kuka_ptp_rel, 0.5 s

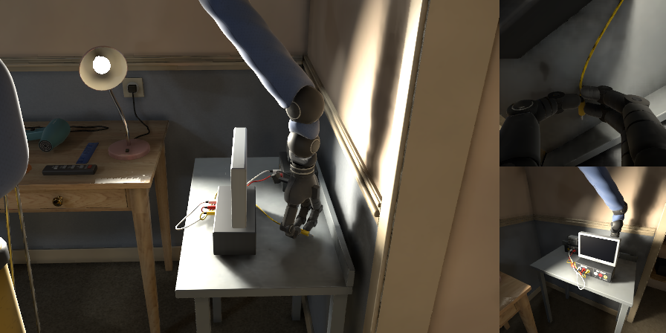R joints 100 102 122 83 48 1 173, -392 -808 34, 0 -2 -100, 2 -100 2, 2, tips 0 -15 158, 15 5 160, -15 13 161. Torso joints 879. Base. Camera -954 124 787, 55 -70 -46, -79 -62 0

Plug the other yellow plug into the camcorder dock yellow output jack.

PTP_REL {A1 -0.85, A2 -8.39, A3 -2.53, A4 0.62, A5 0.39, A6 3.20, A7 -9.67}
GRIP(0.0)
SET_thumb({thumb_x 0.0, thumb_y 0.8, thumb_z -0.1})
SET_index({index_x 0.0, index_y -1.1, index_z 0.1})
SET_middle({middle_x 0.0, middle_y -1.1, middle_z -0.7})
SET_base({forward 0.1, left 0.0, turn_left 0.04})
